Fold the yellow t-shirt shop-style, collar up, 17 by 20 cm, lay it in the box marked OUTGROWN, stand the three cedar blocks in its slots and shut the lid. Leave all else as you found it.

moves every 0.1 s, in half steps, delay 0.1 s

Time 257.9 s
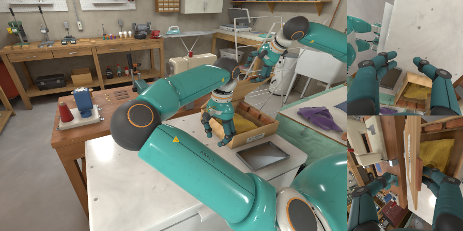C532 R583567442476580555532560427062t500460645i512540646m488540647e668546412 L534598370500600500433500575034t500526646i512475646m488475647e481550319

R514542469496500499500
R512544470496500499500i500499501
R511544472496498499500m500498500
R511546474496498499500
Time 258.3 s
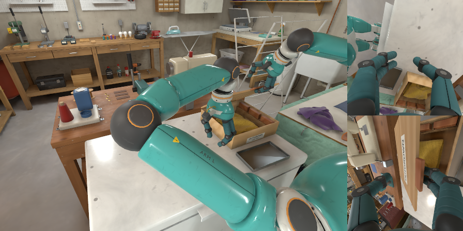C532 R587577435477582553533558425063t500460645i512540646m488540647e672548412 L534598370500600500433500575034t500526646i512475646m488475647e481550318

R512548476496500499500i500499500
R511548477
R510548479497500497500
R507548481496500496500
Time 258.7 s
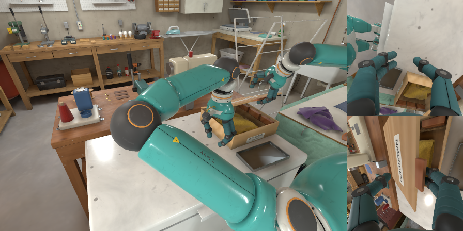C532 R589587429477583551534556424062t500460645i512539647m488539647e675551413 L534598370500600500433500575034t500526646i512475646m488475647e481550319

R507548484496500499500e506508503
R507546487496500499500
R505542489494500497500
R503540491494500497500i500499499
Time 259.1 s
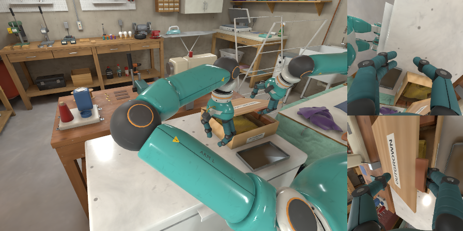C532 R591597426478585549535553423062t500460645i512539647m488539647e676553414 L534598370500600500433500575034t500526646i512475646m488475647e481549318

R503540494494500497500
R503536494494500497500
R503532494496500499500
R503530494496500499500
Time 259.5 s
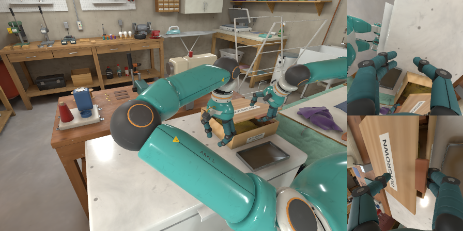C532 R591606424480587545535549420062t500460645i512539646m488539647e676556416 L534598370500600500433500575034t500526646i512475646m488475647e481549319

R501526496496500499500
R501520496m500499499
R501514496499500499500
R501508499
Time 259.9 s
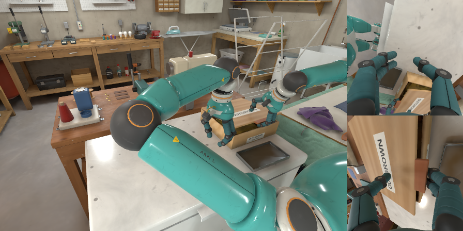C532 R592612423481588543536547419061t500460645i512539646m488538647e675559417 L534598370500600500433500575034t500526646i512475646m488475647e481549319

Ri500500501
hold
hold
R500502500m500500501
R499508499497500500500
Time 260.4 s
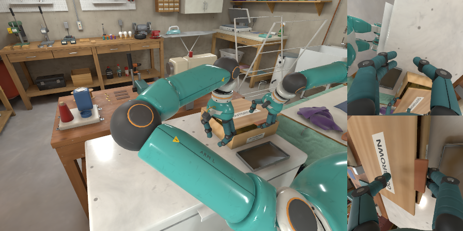C532 R592613423481589543536547419062t500460645i512539647m488539646e675559417 L534598370500600500433500575034t500526646i512475646m488475647e481549318

R500514497
R501516499497500500500e499500499
R501516499497500497500i500499499
R500516497
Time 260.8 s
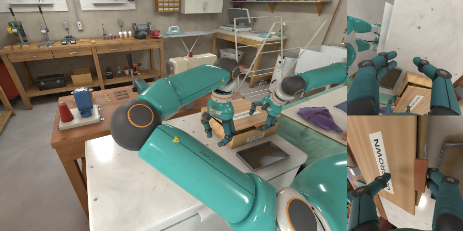C532 R592616422482589541536545418062t500460645i512539647m488539647e675560417 L534599370500600500433500575034t500526646i512475646m488475647e481550319

R500518497497500500500
R501516499497500500500
R501514499
R501514499499500499500
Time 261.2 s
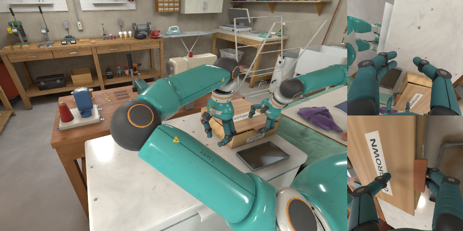C532 R592619422482590540536543418062t500460645i512539646m488539647e675561418 L534598370500600500433500575034t500526646i512475646m488475647e481550319

R503512497
R501510496
R503506494m500499499
R504504493
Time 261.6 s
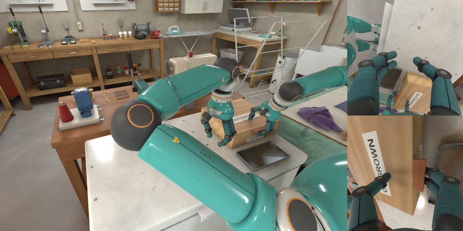C532 R593622421483590539537543417062t500460645i512539646m488539647e674562418 L534598370500600500433500575034t500526646i512475646m488475647e481550319

R503502494
Rm500501500
hold
hold
R501500499t500492500i500508500m500508500 Lt500509500i500492500m500492500
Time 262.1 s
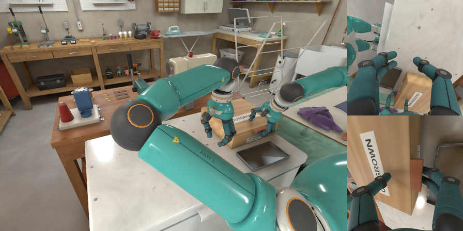C532 R593622420483590539537543417062t500460645i512539646m488539646e674562418 L534598370500600500433500575034t500526646i512475646m488475647e481550319

R501500496t500483500i500517500m500517500 Lt500517500i500483500m500483500
R504500493t500476500i500521500m500521500 Lt500524500i500477500m500476500
R505500489t500474500i500526500m500526500 Lt500526500i500474500m500473500
R507496484t500480500i500520500m500520500 Lt500526500i500474500m500474500
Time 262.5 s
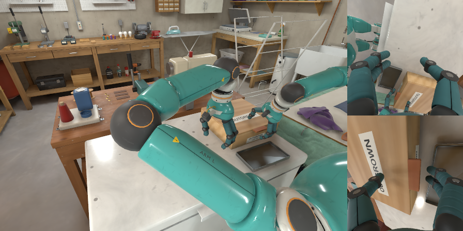C532 R594623419483590539537543417100t500440646i512557647m488557647e675562418 L534598370500600500433500575073t500546646i512456647m488456647e481550319

R508490483t500490500 Lt500523500i500477500m500478500
R505480486499500499500t500497500i500504500m500504500 Lt500516499i500486500
R504472487t500499499 Li500490499m500491499
R504464490497500500500 Lt500504499m500495499
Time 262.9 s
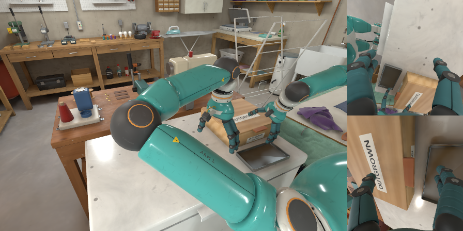C532 R595619416483591539537542417126t500426646i512574647m488574647e675561418 L534598370500600500433500575126t500573646i512430647m488430647e481550319

R503460491497500500500t500499500e507478487
R501456493496500499500 Lt500501500
R503456494496500499500
R504458496496500499500
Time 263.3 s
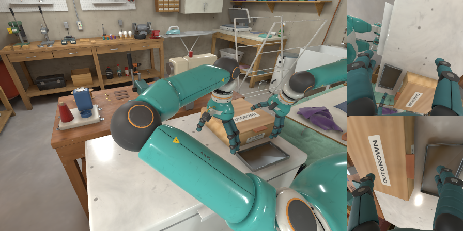C532 R596610414484592537537540416126t500425646i512574647m488574647e676557415 L534598370500600500433500575126t500575645i512425646m488426646e481550319

R508462497497500497500
R514464497497500497500
R518466498496500499500
R524468498496500499500
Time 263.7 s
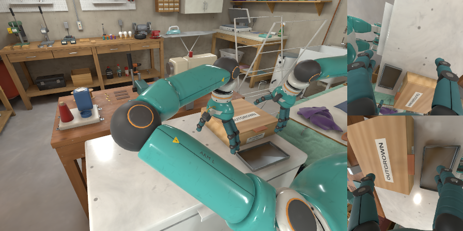C532 R598602413485593534538537415126t500425646i512574647m488574647e678554413 L534598370500600500433500575126t500575645i512425646m488426646e481550319

R531470499496500499500
R535472501496500499500
R538474501496500499500
R537478502497500497500
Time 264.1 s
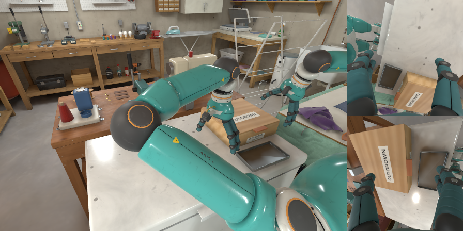C532 R605596413486594531538534414126t500425646i512574647m488574647e685554411 L534598370500600500433500575126t500575645i512425646m488426646e481550319

R535482501497500497500
R531486502e529500484
R528490502499500499500
R524492501
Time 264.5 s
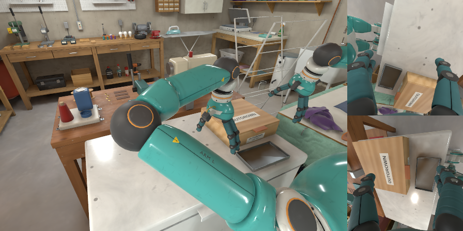C532 R612592413487595530538532414126t500425646i512574647m488574647e691554407 L534598370500600500433500575126t500575645i512425646m488426646e481550319

R518494501499500499500
R511496503
R507498501
hold
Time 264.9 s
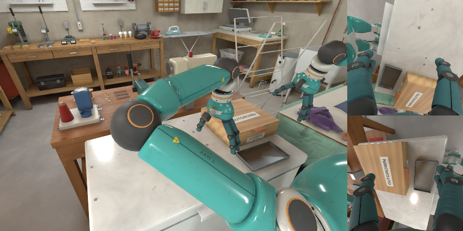C532 R616591414487595529539531413126t500425646i512574647m488574647e695555405 L534598370500600500433500575126t500575645i512425646m488426646e481550319

hold
hold
hold
hold
